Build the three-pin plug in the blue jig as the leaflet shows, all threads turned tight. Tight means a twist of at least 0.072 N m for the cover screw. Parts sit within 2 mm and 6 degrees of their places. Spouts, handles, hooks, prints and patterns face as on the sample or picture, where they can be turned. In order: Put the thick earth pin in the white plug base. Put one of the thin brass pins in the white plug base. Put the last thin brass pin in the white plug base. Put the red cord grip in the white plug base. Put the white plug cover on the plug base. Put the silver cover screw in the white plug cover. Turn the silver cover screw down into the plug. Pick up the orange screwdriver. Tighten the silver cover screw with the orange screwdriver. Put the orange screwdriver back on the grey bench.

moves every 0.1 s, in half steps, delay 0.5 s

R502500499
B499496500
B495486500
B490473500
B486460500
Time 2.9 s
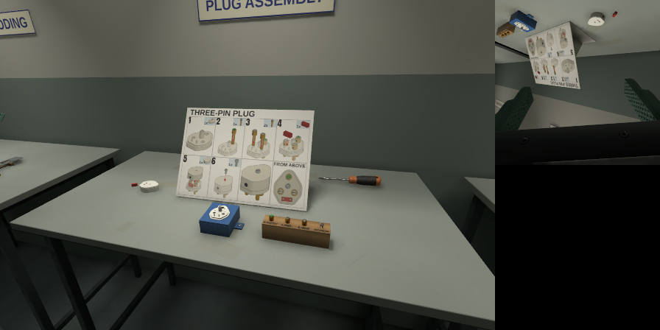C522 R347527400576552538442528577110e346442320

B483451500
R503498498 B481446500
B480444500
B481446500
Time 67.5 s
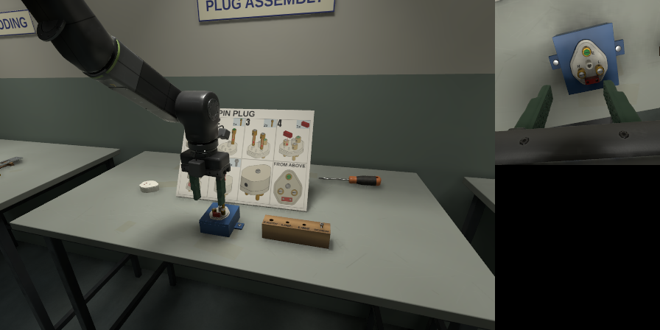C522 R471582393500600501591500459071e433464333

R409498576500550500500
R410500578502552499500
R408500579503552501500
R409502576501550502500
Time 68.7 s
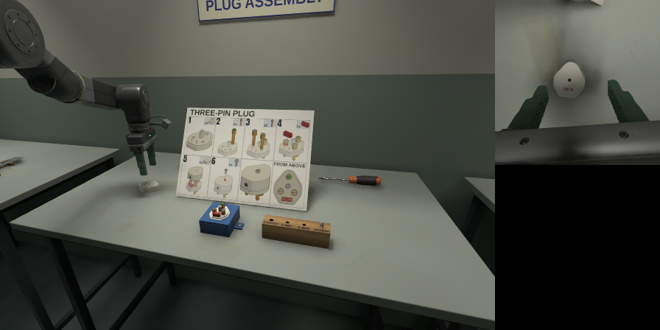C522 R410587445500600500495500400072e400491360

R502498499500500500500
R502498499
hold
hold
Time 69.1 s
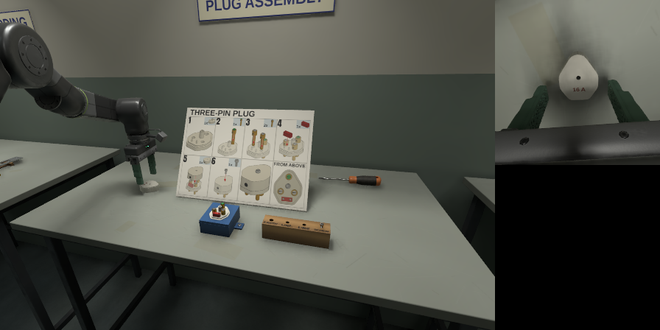C522 R409594446500600500484500401072e399496362

hold
R502498496
R504498495
hold
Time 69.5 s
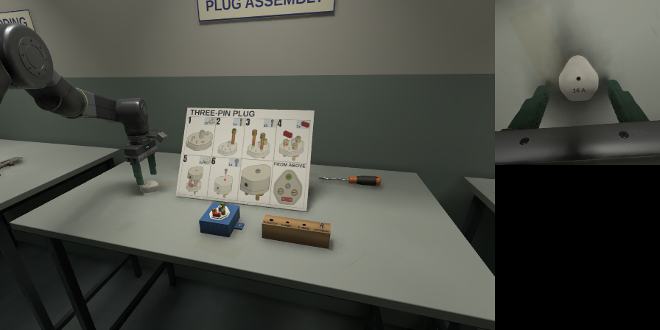C522 R409594447500600500483500401072e399497362

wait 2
R502504499
R501512497500502500500
R501526497500506500500
R501536497500506500500
R501530497501504502500
R501516497501504502500
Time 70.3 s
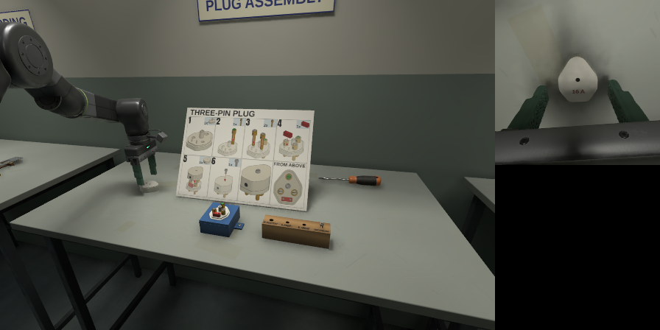C522 R409594446500600500483500401072e399496362

R502506496500502500500
hold
hold
R501498497500500500460
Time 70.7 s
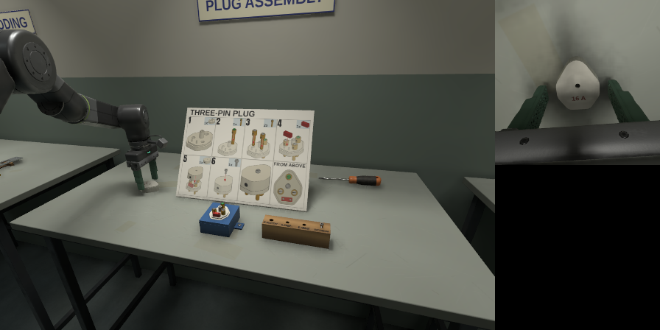C522 R409601446500600500480500402072e399500364

R501498497500500500460
R501498497500500500460
hold
R502496499500500500460
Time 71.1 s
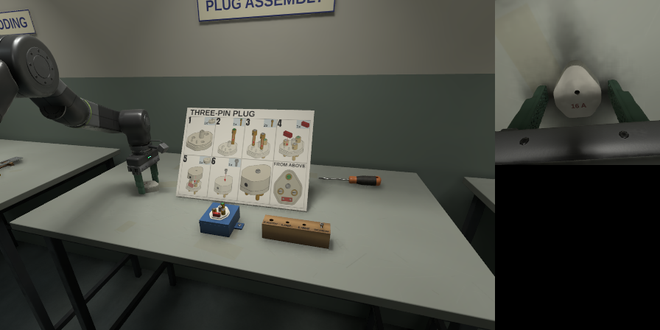C522 R409602446500600500479500402072e399500364

R502496499500500500490
R501498497501500502490
R501498497501500502490
hold
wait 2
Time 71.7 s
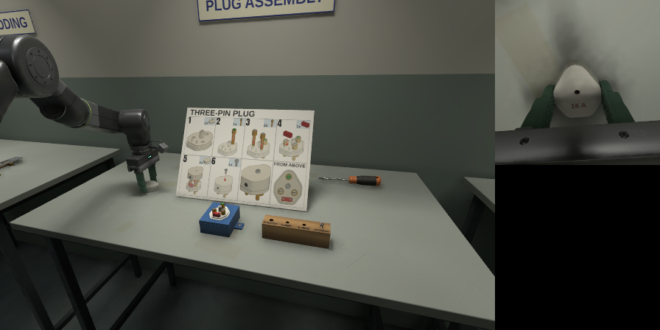C522 R409602446500600500479500402052e399501364

hold
hold
R501486497
R502472496502496499500
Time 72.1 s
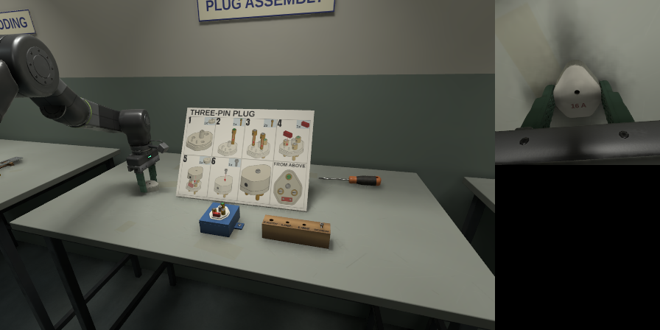C522 R409602446500600500479500402052e399500364

R506444494502482499500
R514422488500468500500
R534414472500460500500
R555424456500454500500
R573446444500452500500
R583472434497452499500
R588490431497452499500
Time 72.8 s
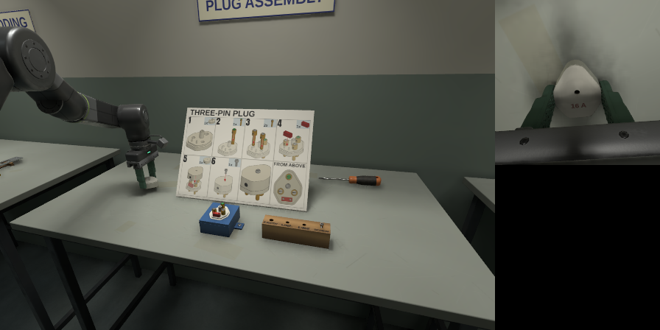C522 R410593446500600501488501401052e400493361

R590496430500450500500
R590498430500450500500
R587498429499450498500
R588500431499452498500
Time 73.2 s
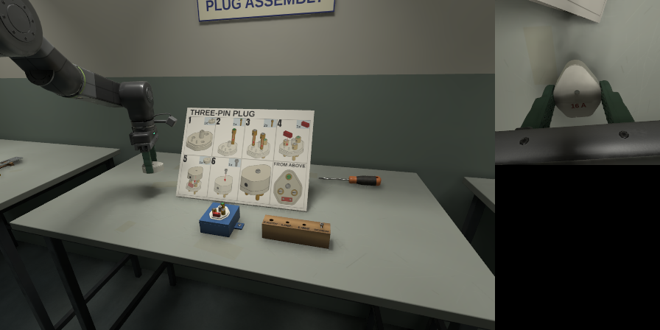C522 R420580437500600501519501402052e406482354

R590498430500452500500
R590498430500450500500
R587500429499450498500
R585504433499452498500
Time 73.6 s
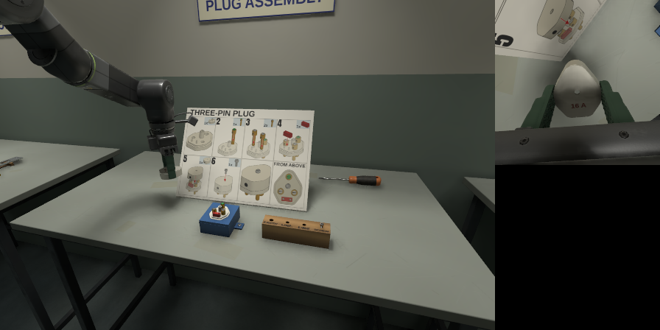C522 R440579422499600501554501416052e416473346

R577508439499456498500
R556516455500466500500
R534522472500478500500
R515518487499488498500
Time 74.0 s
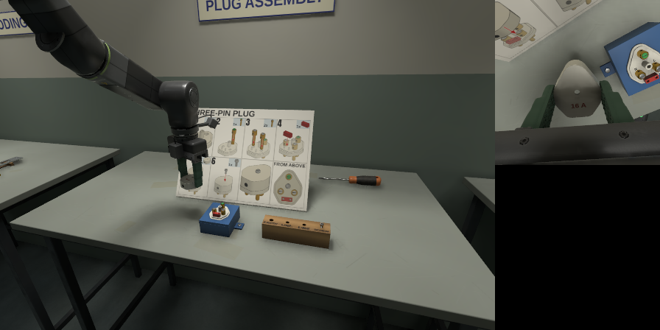C522 R460579407499600501581501442052e426468339

R504508495
hold
hold
hold
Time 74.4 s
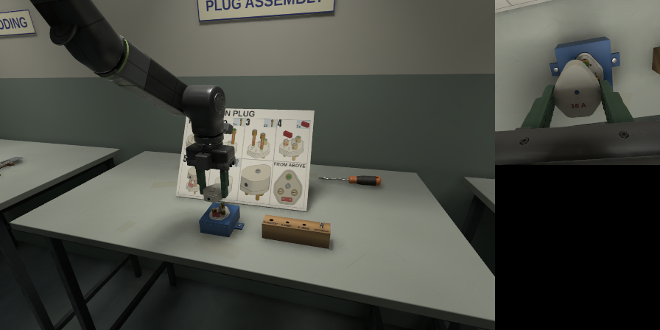C522 R477582394499600500596501472052e436467334

hold
R497498499
R496500498
hold
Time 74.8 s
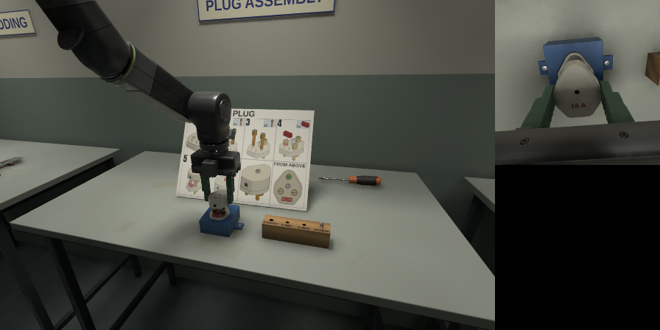C522 R479584393500600500597500476052e436467335

R499498498
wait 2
R499502498
R499506498
R497508499
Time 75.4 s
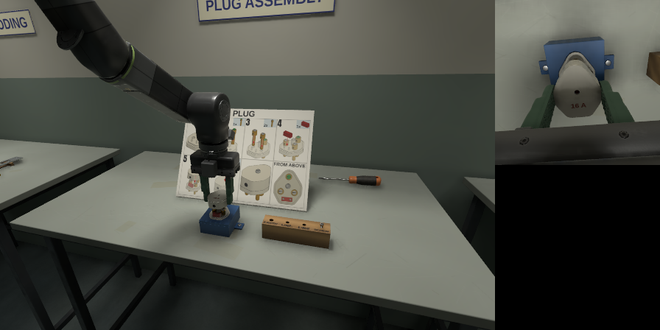C522 R478584393500600500597500475052e436467335

R498508501
R500508500
R499508498
R499510498
R499510498
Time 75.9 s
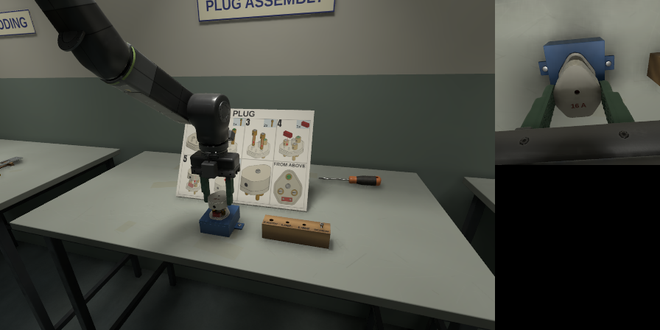C522 R478586393500600500597500475052e436468335

R499508498
R499508498
R499510498
R499510498
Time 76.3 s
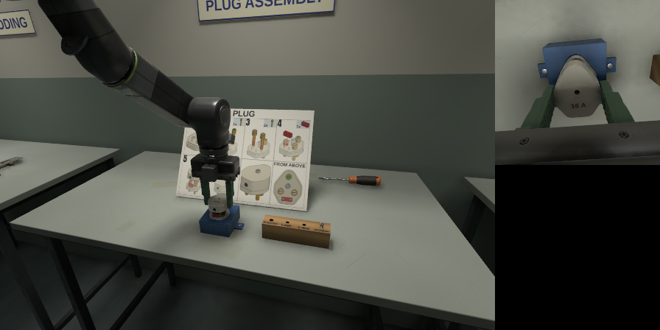C522 R478588393500600500597500475052e436468336

R499508498
R499508498
R499506498
hold
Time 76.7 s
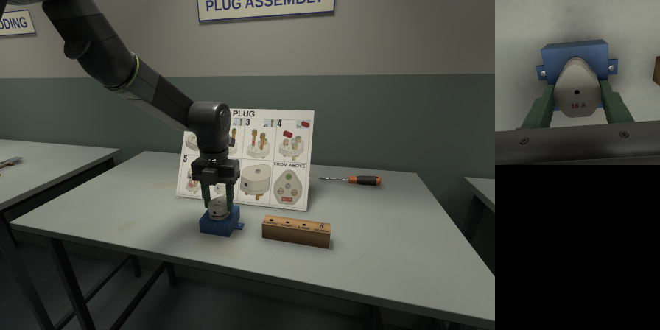C522 R478590393500600500597500475052e437470337

R499500498500500500500
hold
hold
hold
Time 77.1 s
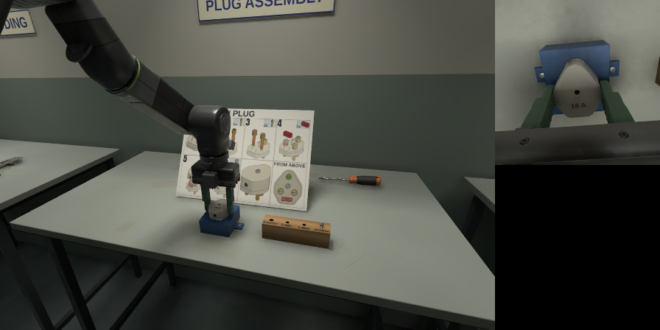C522 R478592393500600500597500475052e437470338

hold
hold
R499498498500500500511
hold
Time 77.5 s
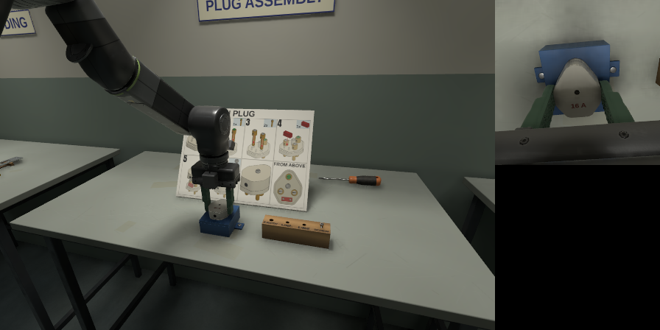C522 R478592393500600500597500475052e437471338

hold
hold
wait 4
R500494500
R501490497
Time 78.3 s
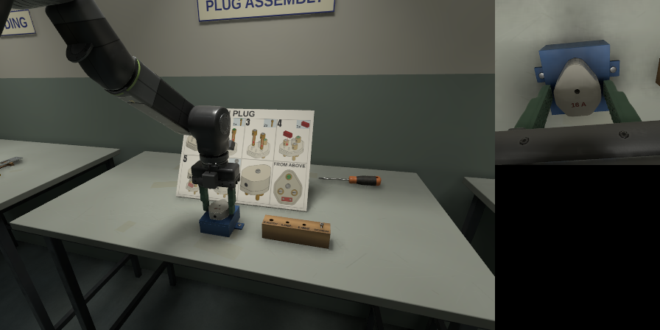C522 R478592393500600500597500475063e437470338

R501478497500498500500
R505466497500494500460
R532462490500482500500
R564466481500468500500
R588480472500460500500
R598494470500456500500
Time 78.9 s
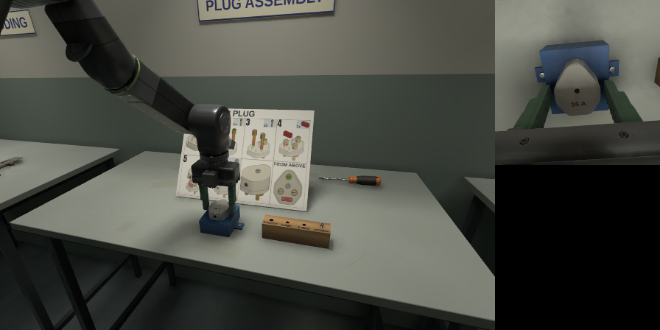C522 R478590393500600500597500476063e437469337

R604502471500454500500
R604506471500454500500
R602506470500454500500
R600504469499452498500
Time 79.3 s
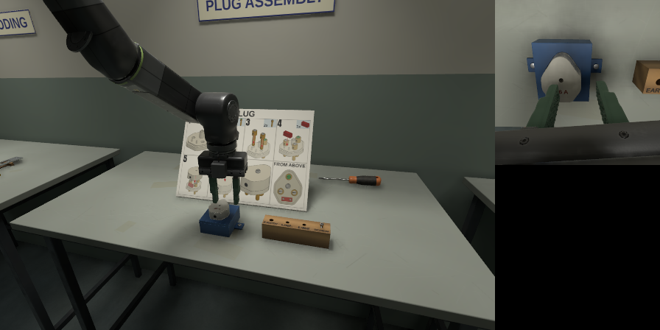C522 R486584391500600500599500489033e440468334

R601504471501454497500
R597504473502456499500
R583504476500462500500
R561502480499470498500
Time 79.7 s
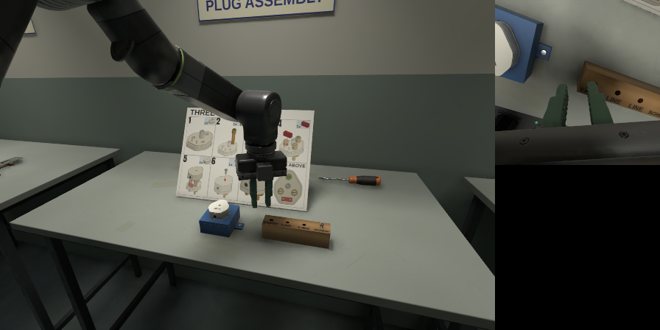C522 R508584385500600500597500524023e453473332

R535500488499482498500
R516500494
R504498499502498499500
hold
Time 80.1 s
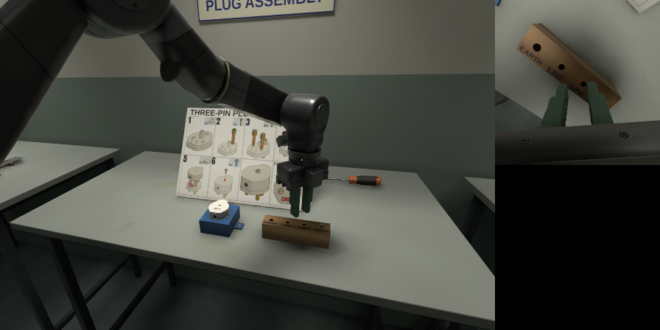C522 R534585378499600500581500559023e468483330

hold
hold
hold
hold
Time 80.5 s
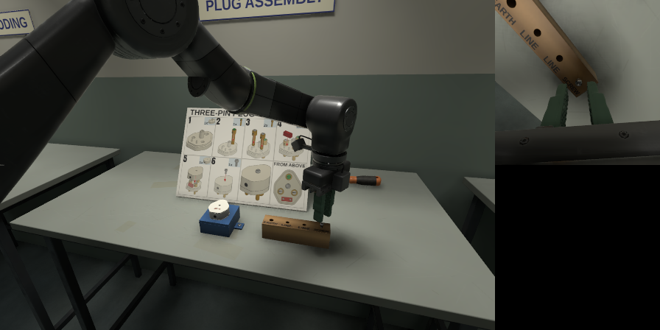C522 R541586376500600500574500568023e471486330

hold
R496498498
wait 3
R498508501
R498518501
R498522501
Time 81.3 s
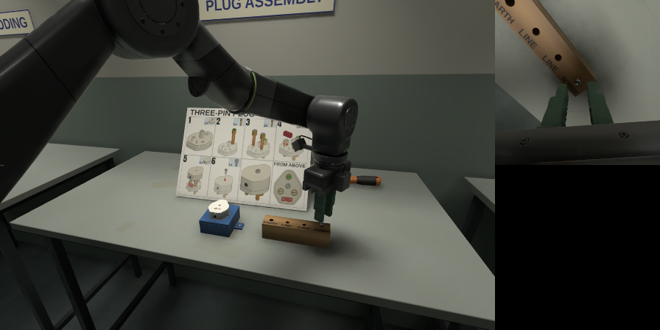C522 R541586376500600500573500568023e471486330

R497520499
hold
R497502499
R497498499500500500477
hold
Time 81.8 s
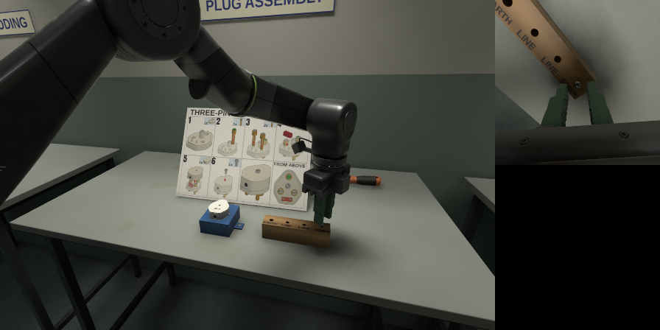C522 R541588376500600500573500568023e472487330

hold
hold
hold
hold
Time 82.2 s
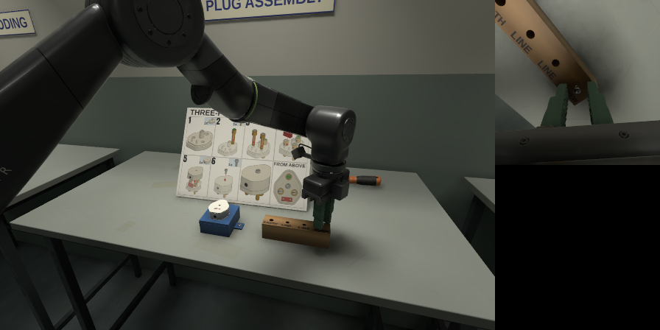C522 R541591376500600500573500568023e472488331

R499484498
R497466499500494500500
R487444502500474500500
R470430506500454500500
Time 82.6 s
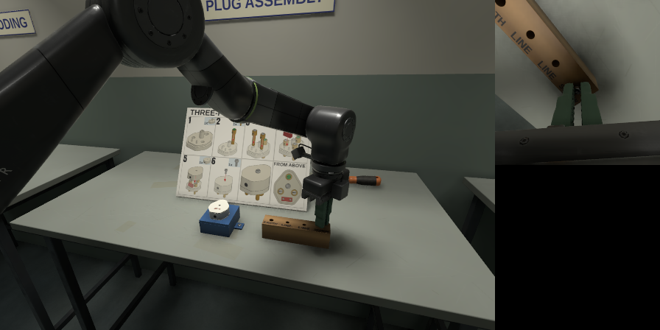C522 R541591376500600500573500568007e472489331

R440432514499440498500
R410448524499430498500
R395470530500426500500
R390488531501426502500
